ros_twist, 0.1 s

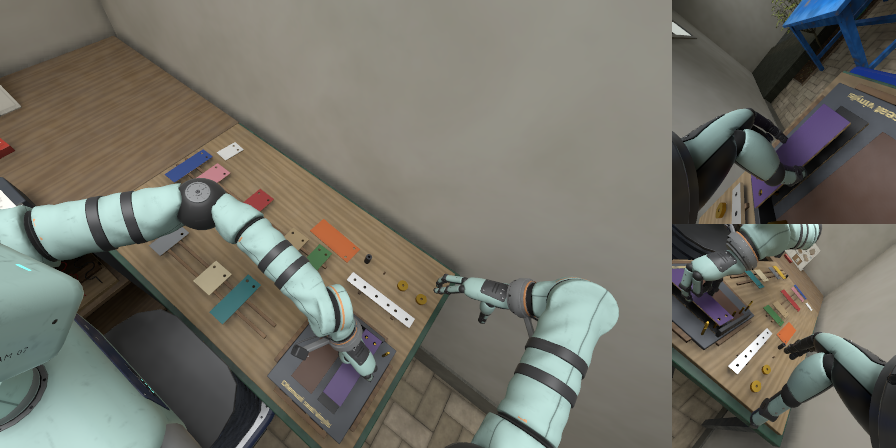R 554 -383 1025, 0 0 -100, 0 100 0, 81, tips 13 -10 103, 18 89 104, 3 90 105. L 349 -291 910, 1 -1 -100, -1 100 -1, 26, tips 13 -12 104, 12 -63 105, 5 -38 52. Base. Camera 220 -240 1599, 47 24 -85, 61 -79 11

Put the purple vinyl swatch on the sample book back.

right_twist: {linear: {x: 0.000, y: 0.000, z: 0.000}, angular: {x: 0.00, y: 0.00, z: 0.00}}
right_gripper: {position: 0.081}
right_thumb: {thumb_x: 0.000, thumb_y: 0.000, thumb_z: 0.000}
right_index: {index_x: 0.000, index_y: 0.000, index_z: 0.000}
right_middle: {middle_x: 0.000, middle_y: 0.000, middle_z: 0.000}
left_twist: {linear: {x: 0.003, y: 0.000, z: -0.017}, angular: {x: 0.00, y: 0.00, z: 0.00}}
left_gripper: {position: 0.011}
left_thumb: {thumb_x: 0.000, thumb_y: 0.000, thumb_z: 0.000}
left_index: {index_x: 0.000, index_y: 0.000, index_z: 0.000}
left_middle: {middle_x: 0.000, middle_y: 0.000, middle_z: 0.000}
cmd_vel: {linear: {x: 0.000, y: 0.000}, angular: {z: 0.00}}
